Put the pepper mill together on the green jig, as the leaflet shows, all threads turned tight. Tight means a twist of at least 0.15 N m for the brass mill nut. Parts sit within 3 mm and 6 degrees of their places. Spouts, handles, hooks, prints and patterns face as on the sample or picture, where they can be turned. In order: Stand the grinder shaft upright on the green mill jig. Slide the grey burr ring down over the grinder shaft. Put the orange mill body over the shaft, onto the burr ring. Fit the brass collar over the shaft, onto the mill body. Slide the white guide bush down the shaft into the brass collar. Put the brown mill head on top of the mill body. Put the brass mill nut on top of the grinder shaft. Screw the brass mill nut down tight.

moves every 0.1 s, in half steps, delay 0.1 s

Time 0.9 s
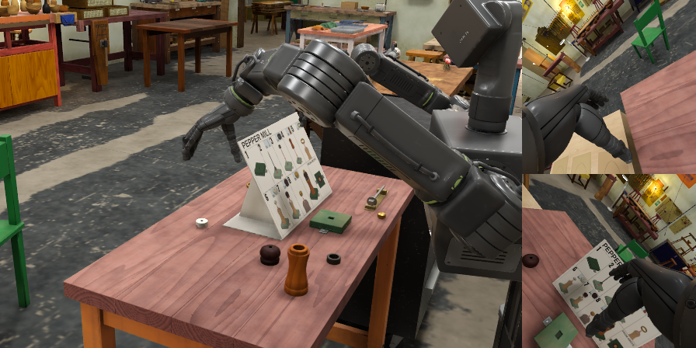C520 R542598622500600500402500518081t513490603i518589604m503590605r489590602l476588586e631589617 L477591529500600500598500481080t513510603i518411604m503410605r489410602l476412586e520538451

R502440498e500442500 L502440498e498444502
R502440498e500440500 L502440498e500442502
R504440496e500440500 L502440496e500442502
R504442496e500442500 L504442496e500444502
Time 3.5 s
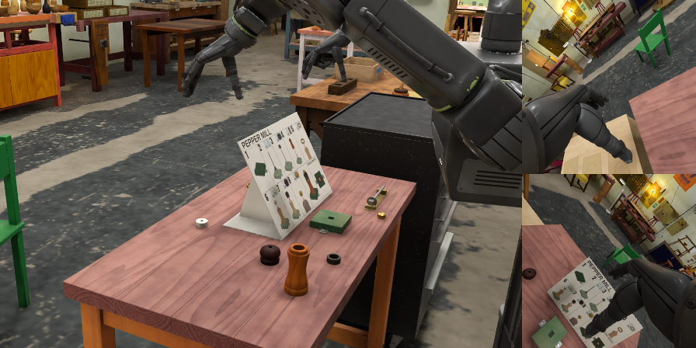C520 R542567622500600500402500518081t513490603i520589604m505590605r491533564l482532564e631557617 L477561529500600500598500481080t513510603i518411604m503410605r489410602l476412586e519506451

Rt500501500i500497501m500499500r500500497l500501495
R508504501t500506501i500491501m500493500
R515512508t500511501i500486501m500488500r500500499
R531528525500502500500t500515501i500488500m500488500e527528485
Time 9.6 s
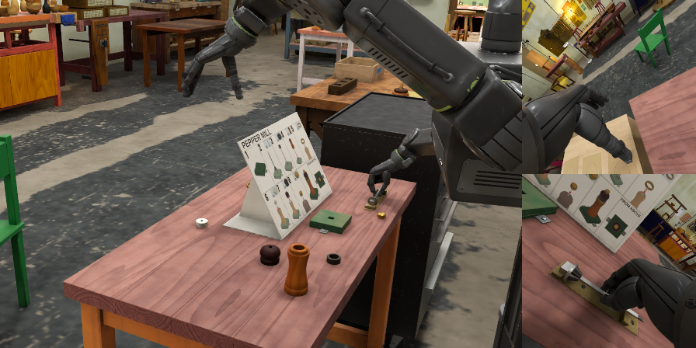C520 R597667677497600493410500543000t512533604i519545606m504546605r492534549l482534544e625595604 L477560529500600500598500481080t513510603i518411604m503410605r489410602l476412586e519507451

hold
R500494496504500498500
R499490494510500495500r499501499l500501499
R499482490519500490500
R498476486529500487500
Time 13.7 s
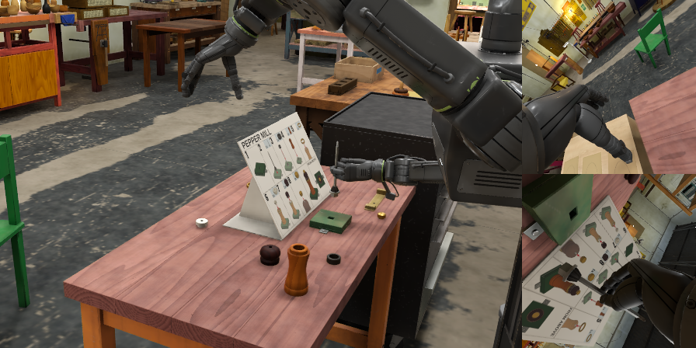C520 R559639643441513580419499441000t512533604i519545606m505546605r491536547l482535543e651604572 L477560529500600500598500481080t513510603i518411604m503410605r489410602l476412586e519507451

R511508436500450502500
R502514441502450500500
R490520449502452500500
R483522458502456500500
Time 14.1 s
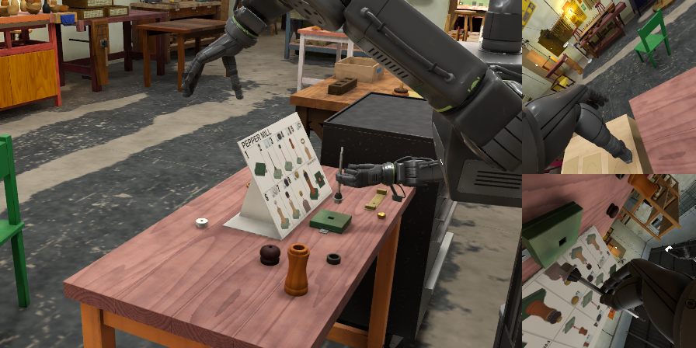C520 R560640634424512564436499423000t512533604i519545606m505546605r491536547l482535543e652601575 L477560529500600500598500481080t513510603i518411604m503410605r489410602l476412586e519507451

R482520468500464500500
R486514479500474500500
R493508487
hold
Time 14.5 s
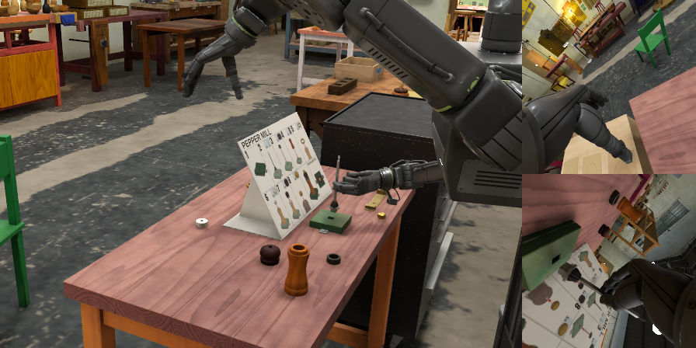C520 R557644628412511546454500411000t512533604i519545606m505546605r491536547l482535543e649600580 L477561529500600500598500481080t513510603i518411604m503410605r489410602l476412586e519507451

hold
hold
hold
hold
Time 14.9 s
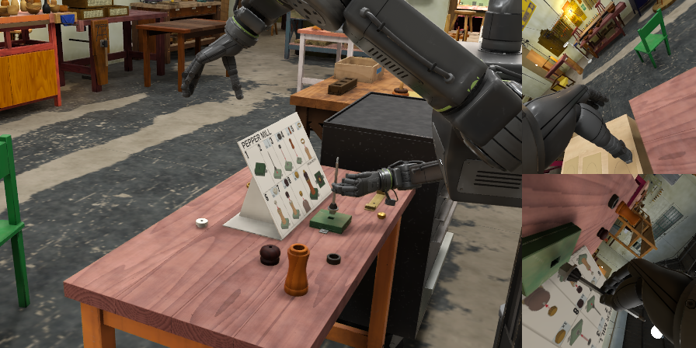C520 R556644627411511543456500410000t512533604i519545606m505546605r491536547l482535543e648600581 L477560529500600500598500481080t513510603i518411604m503410605r489410602l476412586e519507451

R500502500498498502500
R500504500496496502500
R498508500496496502500
R498508502494496503500
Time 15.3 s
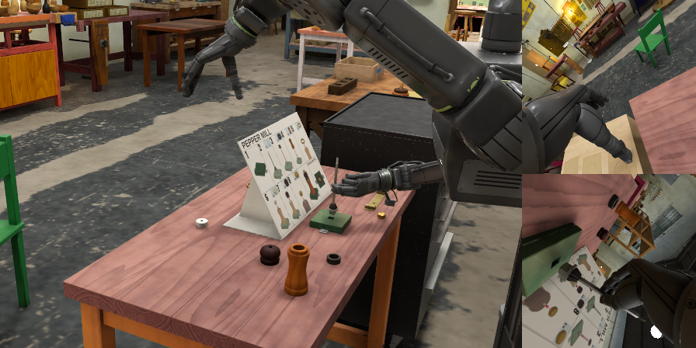C520 R556645627410511542457499410000t512533604i519545606m505546605r491536547l482535543e647601582 L477560529500600500598500481080t513510603i518411604m503410605r489410602l476412586e519507451

R500510500
R500510500496498500500
R502512498
R502512498
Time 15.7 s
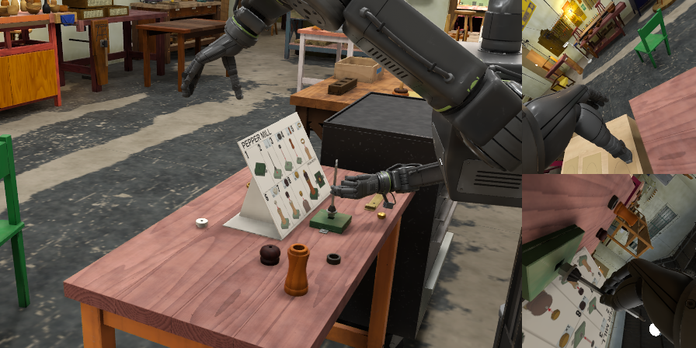C520 R555647628409511541459496409000t512533604i519545606m505546605r491536547l482535543e645602583 L477561529500600500598500481080t513510603i518411604m503410605r489410602l476412586e519507451

R502512498
R502512498
R500512498
R502512498
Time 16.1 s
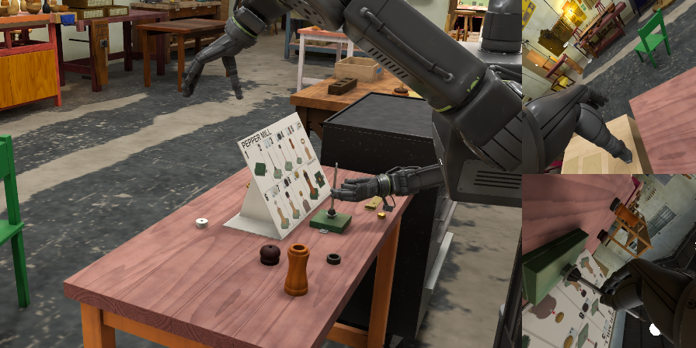C520 R555649628409512540459495409000t512533604i519545606m505546605r491536547l482535543e644603583 L477560529500600500598500481080t513510603i518411604m503410605r489410602l476412586e519507451

R502512498
R502510498
hold
hold
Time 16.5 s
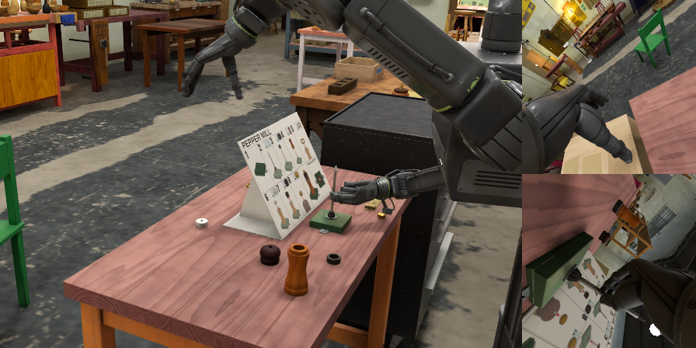C520 R555651628409511540459495409000t512533604i519545606m505546605r491536547l482535543e642604583 L477560529500600500598500481080t513510603i518411604m503410605r489410602l476412586e519507451

R502498498
Rt504520492
hold
hold
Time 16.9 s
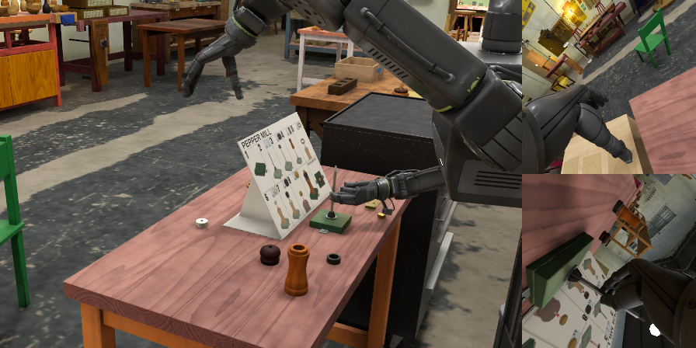C520 R555651628409511540459495409000t511533604i519545606m505546605r491536547l482535543e642604583 L477561529500600500598500481080t513510603i518411604m503410605r489410602l476412586e519507451

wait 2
Rt503515494i499492497m499493497
R504498498t501505498i500497499m500498499
Rt500499500i500501500m500501500
Rt500499500
Rt500499500i499502500m500502500
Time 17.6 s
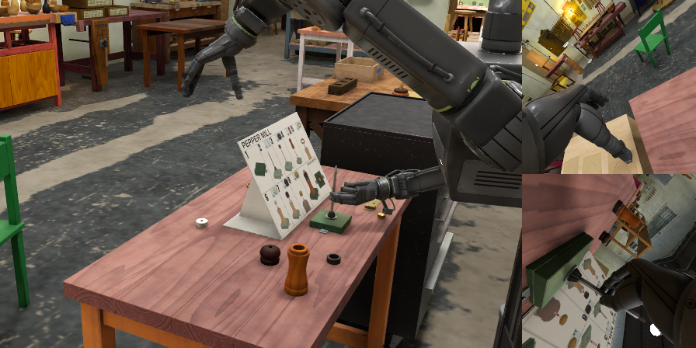C520 R556651628409512540459495409003t511531605i520546606m505547605r491536547l482535543e642604583 L477560529500600500598500481080t513510603i518411604m503410605r489410602l476412586e519507451

Rt500498500i499502500m500502500
R510494495t500495500i499507500m500506500r500499501l500500501
R517490490t501490500i500511500m500511500r500499504l500499503
R529486485t501488500i501513499m500513500r500499503l500499502
R534482480t501500500i501500499m500499500r500499506l501498504
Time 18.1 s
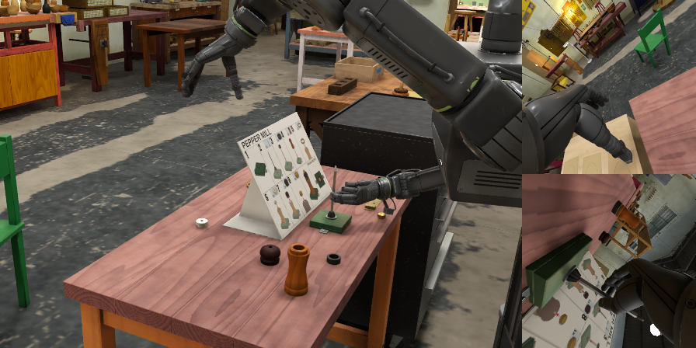C520 R557651627409512540459495409015t512526605i519553606m505553605r491535549l482535544e643603583 L477561529500600500598500481080t513510603i518411604m503410605r489410602l476412586e519507451

R534478476492504499500t500498500i501502500m500501500l500500503
R523476471483508496500t500494500i500506500m500505500
R499482472471514493500t500487500i500513500m500514500r500500502l500500501
R475488475463520492500t500487500i500512500m500512500l500500501
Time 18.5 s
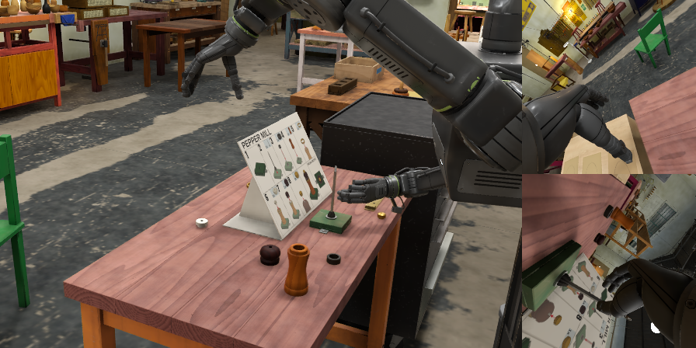C520 R561648624410514542457493410026t512520605i520559606m505559605r491534554l481534548e649601579 L477560529500600500598500481080t513510603i518411604m503410605r489410602l476412586e519507451

R457496478459522490500
R449498479457524491500
R447500480457524491500l501500501
R447498480455524491500
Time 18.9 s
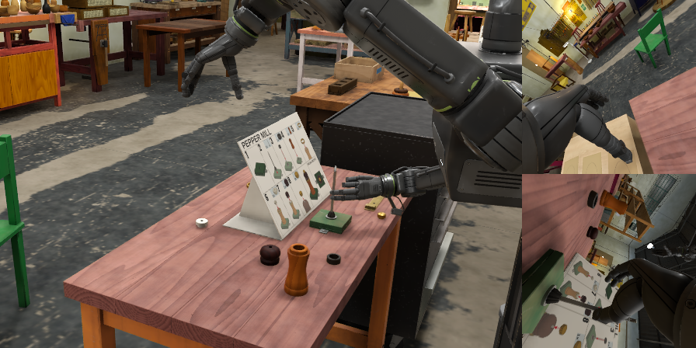C520 R556648621416528547446477419050t512508605i520571606m505570605r491534555l481534549e651600578 L477560529500600500598500481080t513510603i518411604m503410605r489410602l476412586e519507451

R449498477455524489500
R453498473455522489500l500499500
R459500470455522489500
R462502466455524491500l500499500
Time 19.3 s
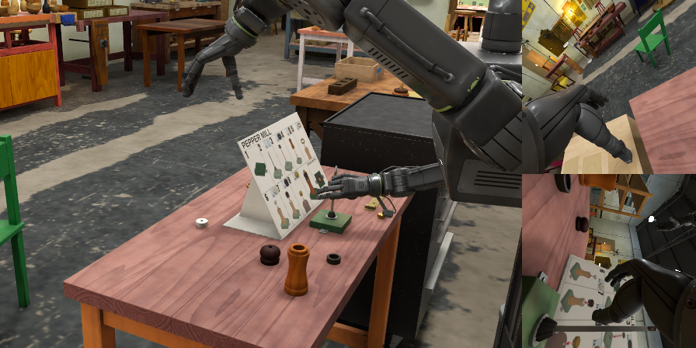C520 R547648617426547548433460437051t512507605i520571606m505571605r492534555l482533550e650600579 L477560529500600500598500481080t513510603i518411604m503410605r489410602l476412586e519507451

R468502461455524491500
R471502459457524489500
R477502454457522489500
R481502452457522489500
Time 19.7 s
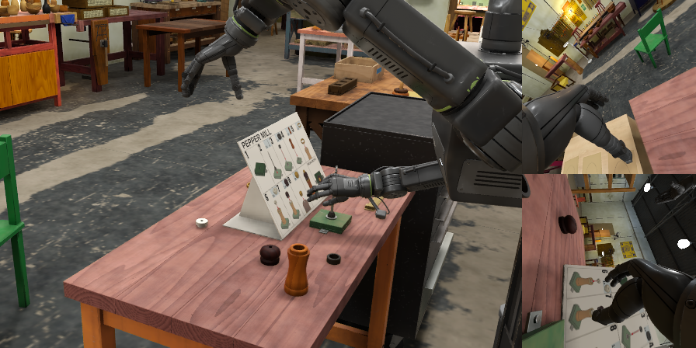C520 R542649612434561544425451455051t512507605i520571606m505571605r492534555l482533550e650600580 L477561529500600500598500481080t513510603i518411604m503410605r489410602l476412586e519507451

R484504449455524491500
R490504447455524489500
R496504448455524489500
R503504449455522489500
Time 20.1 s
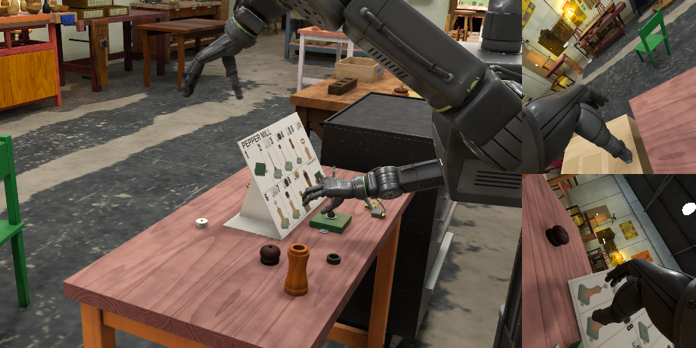C520 R539651604445576534417448482051t512507605i520571606m505571605r492534555l482533550e650600579 L477560529500600500598500481080t513510603i518411604m503410605r489410602l476412586e519507451

R509504453457524491500
R515504454457524491500
R522502457455524489500
R526502459455522489500
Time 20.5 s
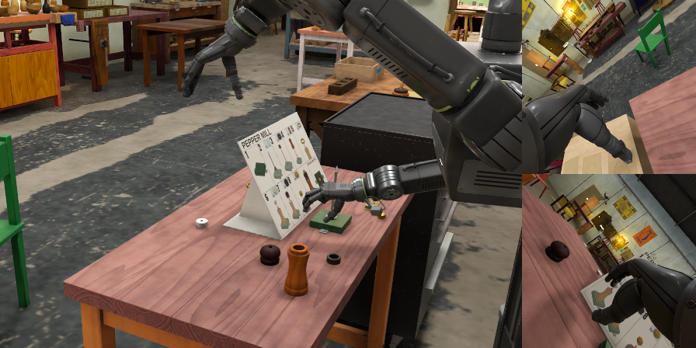C520 R540652597452585522413451503051t512507605i520571606m505571605r492534555l482533550e651601577 L477560529500600500598500481080t513510603i518411604m503410605r489410602l476412586e519507451

R532502460455522489500
R534504460455524489500
R536504462455524489500
R536506462457524489500
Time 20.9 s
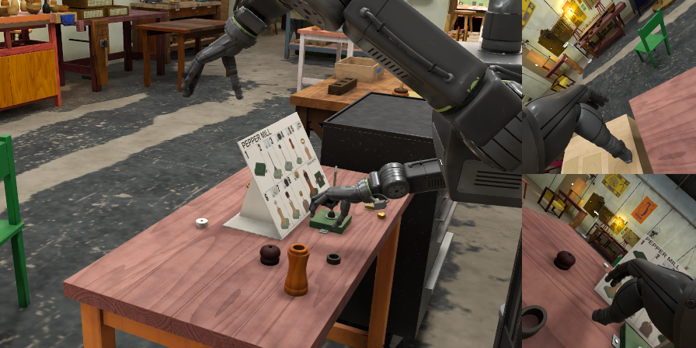C520 R545653590460591505412460526051t512507605i520571606m505571605r492534555l482533550e654599574 L477560529500600500598500481080t513510603i518411604m503410605r489410602l476412586e519507451

R532508462457524491500
R526514463457524489500
R520518464455524489500
R514522464455522489500
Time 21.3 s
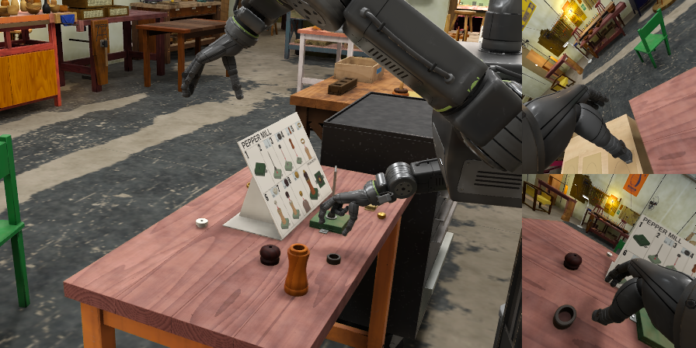C520 R550654583465593487415474546051t512507605i520571606m505571605r492534555l482533550e657598571 L477560529500600500598500481080t513510603i518411604m503410605r489410602l476412586e519507451

R508526467457522491500
R505528469461520490500
R501524474469516493500
R500518482477512494500
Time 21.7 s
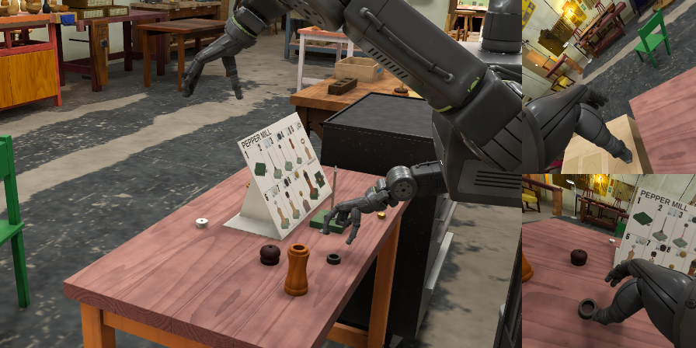C520 R552659578467589469421492561051t512507605i520571606m505571605r492534555l482533550e656600569 L477561529500600500598500481080t513510603i518411604m503410605r489410602l476412586e519507451

R501510488
hold
hold
hold
